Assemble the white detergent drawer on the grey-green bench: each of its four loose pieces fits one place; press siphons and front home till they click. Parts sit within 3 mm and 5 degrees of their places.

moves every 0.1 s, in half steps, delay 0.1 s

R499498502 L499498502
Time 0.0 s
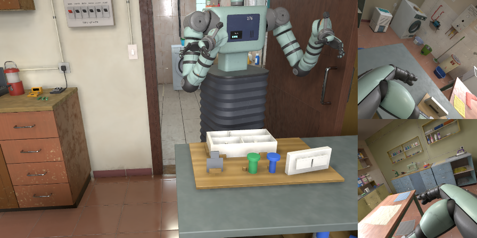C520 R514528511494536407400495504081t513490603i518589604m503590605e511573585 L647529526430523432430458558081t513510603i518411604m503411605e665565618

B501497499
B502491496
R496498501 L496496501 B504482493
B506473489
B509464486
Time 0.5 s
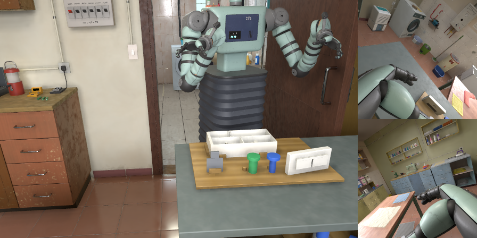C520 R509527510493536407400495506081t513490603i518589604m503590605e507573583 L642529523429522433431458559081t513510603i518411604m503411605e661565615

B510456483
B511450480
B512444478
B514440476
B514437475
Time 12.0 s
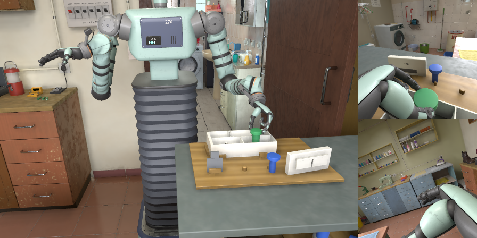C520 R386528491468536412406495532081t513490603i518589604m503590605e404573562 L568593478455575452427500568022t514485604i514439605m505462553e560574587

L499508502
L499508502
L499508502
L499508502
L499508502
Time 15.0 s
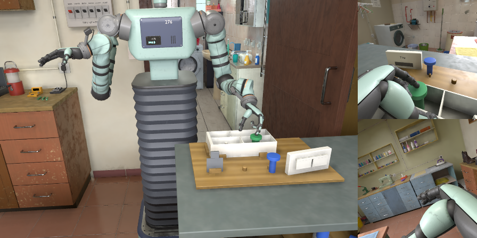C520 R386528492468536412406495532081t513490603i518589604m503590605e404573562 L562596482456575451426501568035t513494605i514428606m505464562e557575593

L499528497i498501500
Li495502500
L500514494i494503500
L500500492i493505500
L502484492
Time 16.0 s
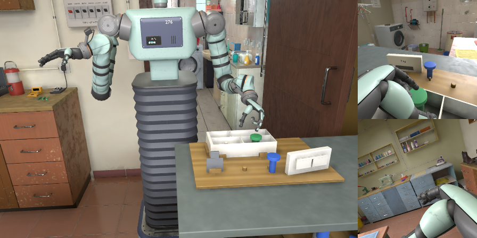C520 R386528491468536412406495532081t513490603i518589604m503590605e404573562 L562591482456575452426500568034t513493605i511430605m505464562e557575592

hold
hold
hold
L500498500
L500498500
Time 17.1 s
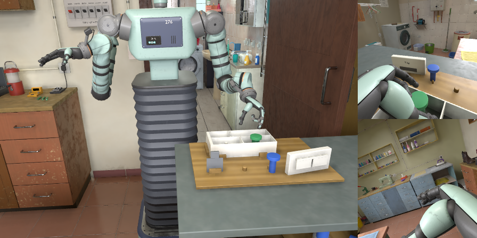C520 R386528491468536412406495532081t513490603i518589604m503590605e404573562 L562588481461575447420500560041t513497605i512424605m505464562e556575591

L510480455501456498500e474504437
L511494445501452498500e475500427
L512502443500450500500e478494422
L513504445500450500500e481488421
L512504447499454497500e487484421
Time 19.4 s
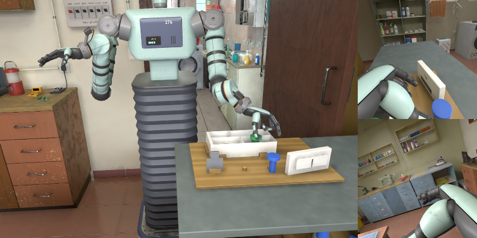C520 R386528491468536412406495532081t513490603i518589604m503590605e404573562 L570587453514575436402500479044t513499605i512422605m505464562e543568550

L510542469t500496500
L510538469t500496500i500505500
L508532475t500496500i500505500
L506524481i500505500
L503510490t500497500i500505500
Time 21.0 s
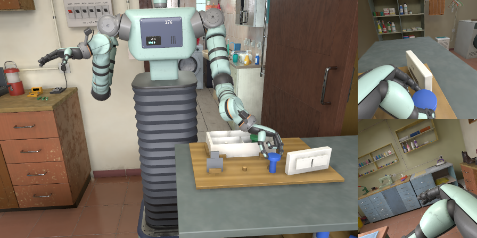C520 R386528491468536412406495532081t513490603i518589604m503590605e404573562 L573600443514575435402500479023t513487605i513440605m505464560e545563541

L499454504m500500497e503500503
L490434512500506500500
L480424523500514500500m500500497
L466442542500524500500e503528549
L453468555500536500500e533532567
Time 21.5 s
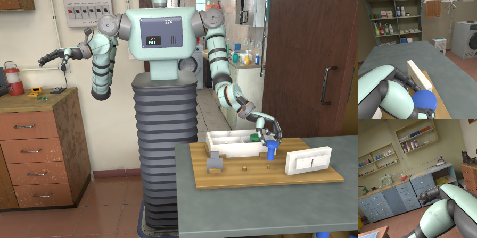C520 R386528491468536412406495532081t513490603i518589604m503590605e404573562 L571589445511575435401500483023t513487605i512440605m505463556e545565545

L448486557500544500500m500499498e554526574
L448496557500548500500e554520574
L449500555500548500500e551514573
L449500555500548500500e550506566
L450498551501546503500e549500557
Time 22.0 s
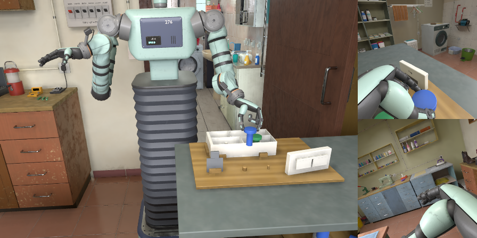C520 R386528491468536412406495532081t513490603i518589604m503590605e404573562 L557583459488575435402501520023t513487605i512440605m505463553e557572564

L453498548501542503500e545494550
L459502544499530502500e529496541
L463506539500518500500
L472512529
L481512519
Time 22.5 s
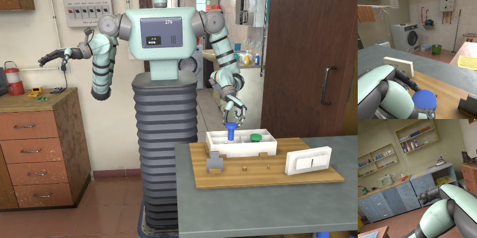C520 R386528491468536412406495532081t513490603i518589604m503590605e404573562 L544584472466575444415500552023t513487605i512440605m505462553e565572577

L490508512t500480496
hold
hold
hold
L502498501499502502500
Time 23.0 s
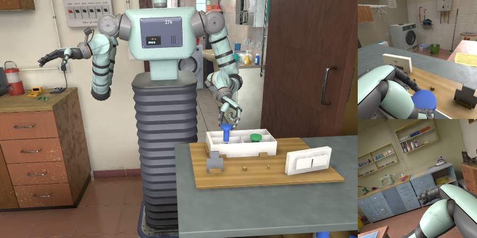C520 R386528491468536412406495532081t513490603i518589604m503590605e404573562 L540586476465575445416500554023t512487605i512440605m505462553e564572579

hold
L501502503
L501506503
L499506502
L499508502
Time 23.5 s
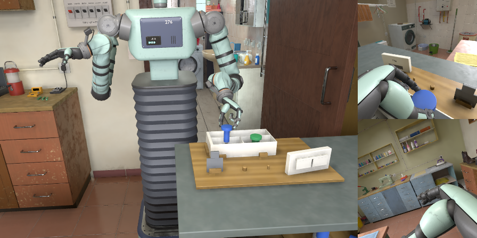C520 R386528491468536412406495532081t513490603i518589604m503590605e404573562 L541588476464575445416500555023t512487605i512440605m505462553e565572580

L499508502
L499508502
L499508502
L501508503
L501508503
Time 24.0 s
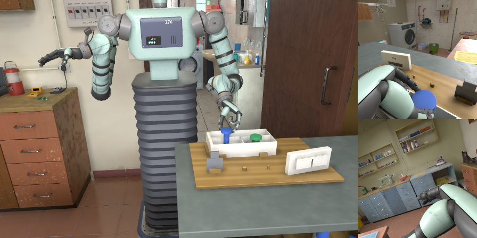C520 R386528491468536412406495532081t513490603i518589604m503590605e404573562 L541591476464575445416499555023t512487605i512440605m505462553e565572581

L499508502
L499508502
L500508500
L500508500e507496498
L499508502
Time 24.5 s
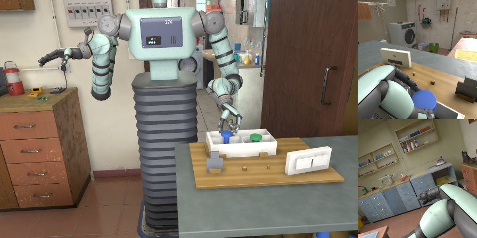C520 R386528491468536412406495532081t513490603i518589604m503590605e404573562 L541593476464575445416499555023t512487605i512440605m505462553e565572581

L499508502
L501508503
L501508503
L500508500
L500506500
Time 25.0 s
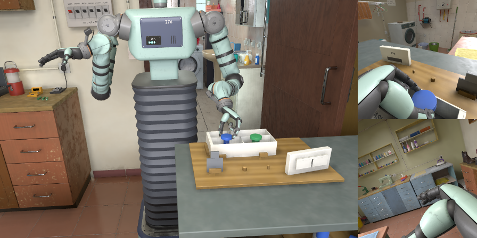C520 R386528491468536412406495532081t513490603i518589604m503590605e404573562 L541597476464575445416499554023t512487605i512440605m505462553e566572582

L499502502
L499500502
hold
hold
L500498500t500490499i502510498
L500496500t500499500i500501500
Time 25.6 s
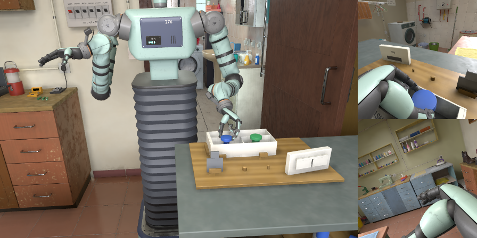C520 R386528491468536412406495532081t513490603i518589604m503590605e404573562 L541598476464575445416500555023t512487605i512440605m505462553e565572582

Lt500501500i500499500
Lt500501500i499498500
Lt500502500i500498500
L499494502t500502500i500498500
L499488502t500507500i500491500m500501504
L499482504t500505500i500492500m500501506
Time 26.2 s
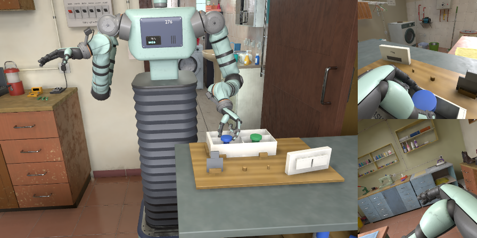C520 R386528491468536412406495532081t513490603i518589604m503590605e404573562 L541598476464575445416499555028t512490605i512437605m505462553e565572581

L491478508t500502500i501494500m500501507
L481480513m500500505
L471486518m500500504
L468496521e484506510
L476506516
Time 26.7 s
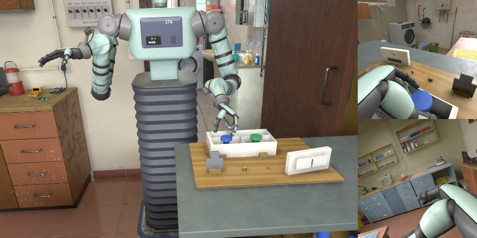C520 R386528491468536412406495532081t513490603i518589604m503590605e404573562 L538594478464575445416499555035t512494605i513429605m505464560e562573583

L489512507
L497518503
L499520502
L499526502
L500530500
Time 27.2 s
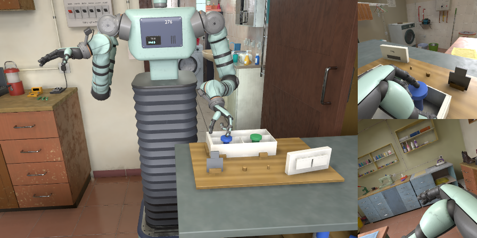C520 R386528492468536412406495532081t513490603i518589604m503590605e404573562 L533596481464574444416501554035t512494605i515428605m505464562e561574585

L501528496i497501500
L500522492i495503500
L500510492
L500494492i494504500
L502476494i494504500e503500490
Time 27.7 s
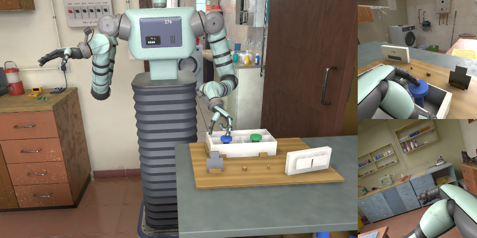C520 R386528492468536412406495532081t513490603i518589604m503590605e404573562 L533597481465574443416503554036t512494605i517426605m505464562e560574585

L501464498i495504500e506498489
L499470502i499500500e500498494
Li501499500e499500497
Li502498500
hold
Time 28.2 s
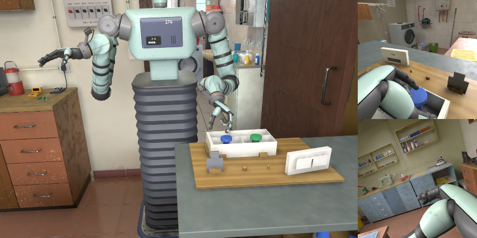C520 R386528491468536412406495532081t513490603i518589604m503590605e404573562 L533592480464575445416500554034t512494605i511430605m505464562e561574584

hold
Lt500501500i501497501m500500504
Lt500507501i502491501m499498518
Lt500513499i504487499m498481535
Lt501514498i504487498m498453537
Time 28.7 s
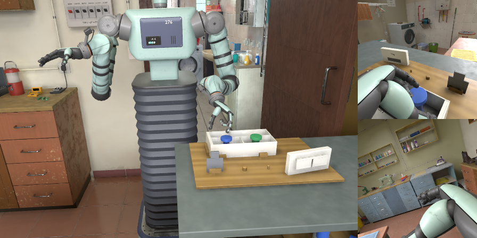C520 R386528491468536412406495532081t513490603i518589604m503590605e404573562 L533592480464575445416499555039t512496605i513424606m505464568e561574584

Lt501511498i503491498m499455524
Lm500468508
Lm500484500
hold
hold
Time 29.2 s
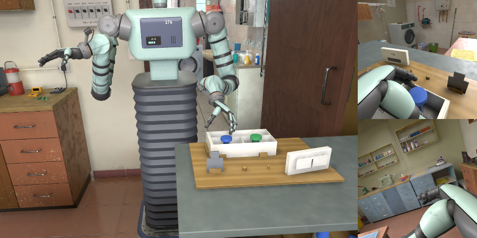C520 R386528491468536412406495532081t513490603i518589604m503590605e404573562 L533592480464575445416499555081t513511603i517411604m503415606e561574584

L501484496500510500500t500494501i500509501m500506499
L504470489500522500500t500489501i500515501m500512500
L504464474501532498500t499487501i500514501m500512500
L505466458501540498500t499487500i500512500m500512500
L505480443500546500500t500487500i500512500m500512500
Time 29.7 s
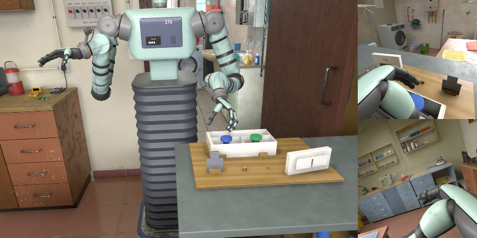C520 R386528491468536412406495532081t513490603i518589604m503590605e404573562 L533587477457575451425500566065t513501604i517425605m503422605e568571579

L506492435500550500500t500487500i500511500m500512500e583434423
L505498430500550500500t500489500i500505500m500507500e573424416
L507498431500548500500t500496500i500503500m500505500
L506498435500546500500t500497500m500503500
L506498441501544498500i500503500m500501500
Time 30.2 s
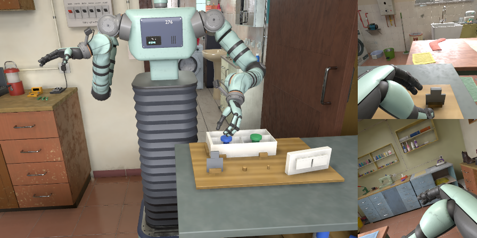C520 R386528491468536412406495532081t513490603i518589604m503590605e404573562 L534585460440576475462500593036t513485604i517437605m503436605e587554558

L505498449501536498500t501492499i500507499m500503499
L505498458500528500500t500499500i500501500m500501500
L503496470500522500500i500498500
L500496481500516500500
L499496491498508499500
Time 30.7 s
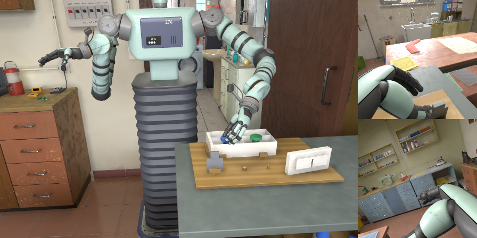C520 R386528491468536412406495532081t513490603i518589604m503590605e404573562 L535586447436576496493500600030t513482604i517440605m503438605e588539540

hold
L499498502500500500500
hold
hold
L485516502t500497500i500503500m500503500
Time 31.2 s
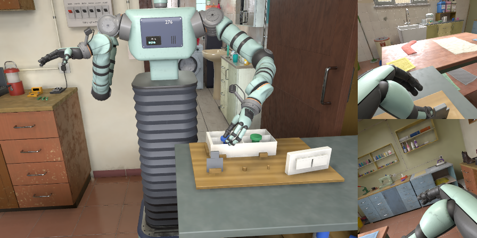C520 R386528491468536412406495532081t513490603i518589604m503590605e404573562 L535585446436576498497500600032t513483604i517438605m503438605e586539538

L472536502500498500500t500495500i500505500m500505500
L468542502t500495500m500505500
L468540502501498498500t500495500i500505500m500505500
L470534501t500496500i500505500m500505500
L477526501t500496500i500505500m500505500
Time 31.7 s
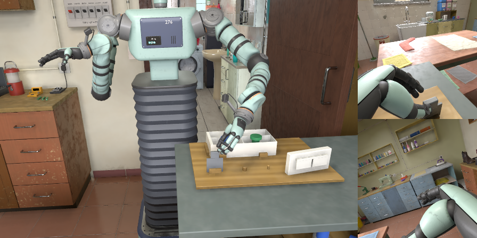C520 R386528491468536412406495532081t513490603i518589604m503590605e404573562 L529595446436577497496500600021t513478604i517444605m503444605e581544537

L487512502t500496500i500505500m500505500
Lt500496500i500505500m500505500
Lt500496500i500505500m500505500
L499496502t500496500i500506500m500505500
Lt499500500i500506500m500501500
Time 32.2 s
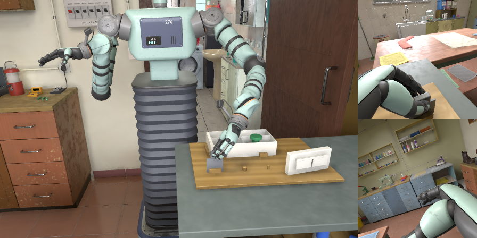C520 R386528491468536412406495532081t513490603i518589604m503590605e404573562 L526599446436577497495500600009t513473605i517450606m503450606e578546537

Lt500496499i500503499m500502499
Lt501489496i500505497m500503498
Lt502482494i500508496m500505498
Lt502482493m501505497
Li499510496m501506497
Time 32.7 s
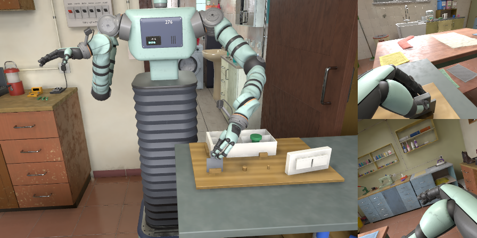C520 R386528491468536412406495532081t513490603i518589604m503590605e404573562 L526599446436577497495500600006t513471604i518453605m503452606e578546536

L499492502
L499472502t501484494m500507497
L501446504500498500500
L505420516497488501500
L509408530499476502500
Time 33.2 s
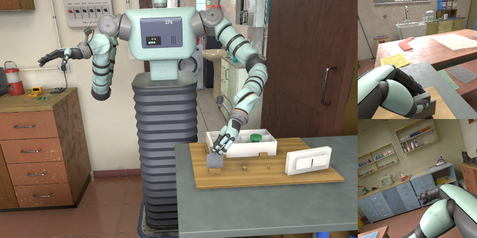C520 R386528491468536412406495532081t513490603i518589604m503590605e404573562 L526593446436577497495500600005t513470604i518453605m504452605e581543537

L516428549499464502500
L521460561497456503500
L522480557497450503500
L519494552497448503500
L516500549497446503500
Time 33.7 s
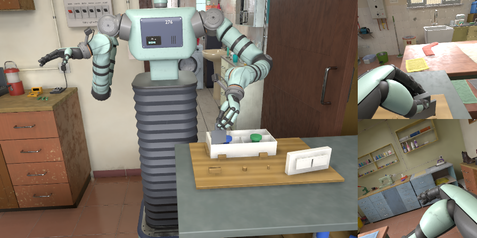C520 R386528492468536412406495532081t513490603i518589604m503590605e404573562 L531578457440576473461502592005t513470604i518453605m504452605e589548552

L515500547497444503500
L514502548497446503500
L515502551499446504500
L513500550499446502500
L512502548497444501500e415546538
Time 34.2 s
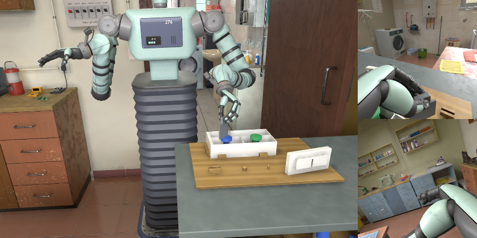C520 R386528491468536412406495532081t513490603i518589604m503590605e404573562 L536577469459572444421502561005t513470604i518453605m504452605e574566569

L512502548497444501500e414536534
L512502548499446502500e411530531
L511502545499448502500e412524527
L510504543499452502500e419516523
L513510546499466502500e449508530
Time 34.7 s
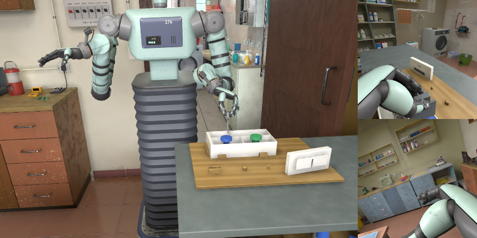C520 R386528491468536412406495532081t513490603i518589604m503590605e404573562 L542577481491570429401501514005t513470604i518453605m504452605e552576578

L515516547501482503500e480504538
L512524535502492501500e500502534
L510526522
L505516512
hold
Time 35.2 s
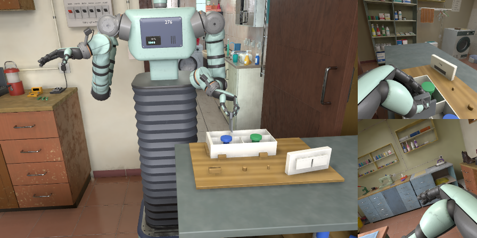C520 R386528491468536412406495532081t513490603i518589604m503590605e404573562 L546582491503569428400500496005t513470604i518453605m504452605e547577587

hold
hold
L500500500499498502500
L500504500497498503500
L499506502497498503500
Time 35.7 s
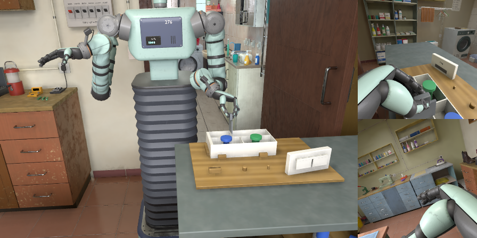C520 R386528491468536412406495532081t513490603i518589604m503590605e404573562 L546583492503570428400500495005t513470604i518453605m504452605e547577587

L501508503t502484494i499511495
L501508503
L500504506
L500502508502500501500
L499502504504500501500
